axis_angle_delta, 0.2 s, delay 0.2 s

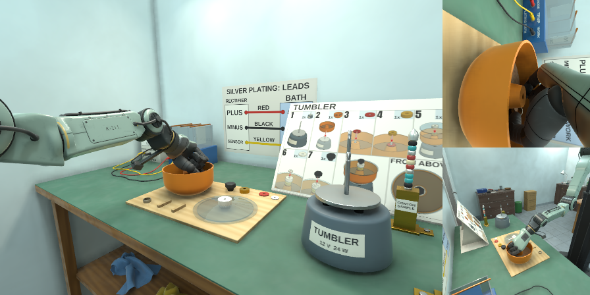R 727 280 44, 55 -38 -75, 57 82 0, 6, tips 23 38 129, 24 72 131, 8 54 76, -13 51 67. Camera 334 -336 272, 59 79 -18, 79 -61 -4

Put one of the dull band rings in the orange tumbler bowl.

position: 0.0 0.0 0.0; gripper: 0.7; thumb: 0.0 -0.1 0.0; index: 0.0 0.0 0.0; middle: 0.0 0.0 0.0; ring: 0.0 0.0 0.0
